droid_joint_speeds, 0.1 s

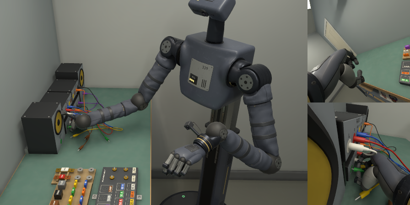R joints 22 16 3 64 137 92 -46, 496 -548 16, 27 -49 -83, -70 -69 18, 1, tips 17 35 107, 24 57 110, 6 45 62, -10 43 56, -22 42 50. L joints 2 27 -2 134 8 -62 23, 527 260 264, 58 0 -82, -82 0 -58, 9, tips 18 -30 106, 18 -65 108, 7 -43 74, -10 -40 66, -21 -39 59. Torso joints 833. Base. Camera 1036 760 929, -57 -66 -48, -77 64 2

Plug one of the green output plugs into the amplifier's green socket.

[0.03, 0.01, 0.01, -0.04, 0.00, -0.03, 0.00, 0.99, 0.003, 0.016, -0.011, 0.005, -0.013, -0.012, 0.000, 0.000, 0.000, 0.000, 0.000, 0.000, 0.000, 0.000, 0.000, -0.01, 0.00, 0.01, 0.01, 0.00, 0.00, 0.00, 0.90, 0.000, 0.000, 0.000, 0.000, 0.000, 0.000, 0.000, 0.000, 0.000, 0.000, 0.000, 0.000, 0.000, 0.000, 0.000, 0.000, 0.000, 0.000, 0.00]
